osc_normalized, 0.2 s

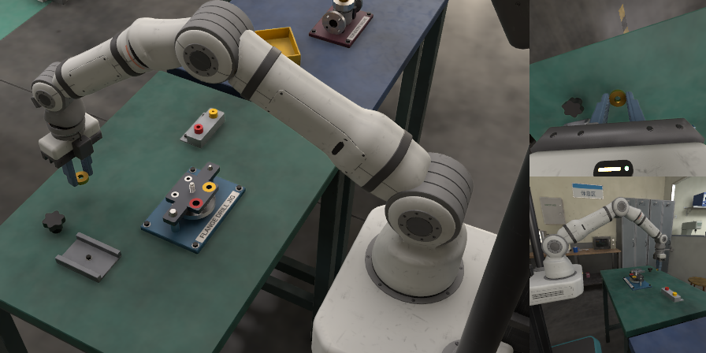R 735 40 60, 1 0 -100, -22 -98 0, 28. Base. Camera -49 779 1099, 31 -62 -72, -90 -44 0

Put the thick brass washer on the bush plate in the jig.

[-0.218, -0.063, 0.076, -0.002, 0.000, 0.227, 1.00, 0.000, 0.000, 0.000]
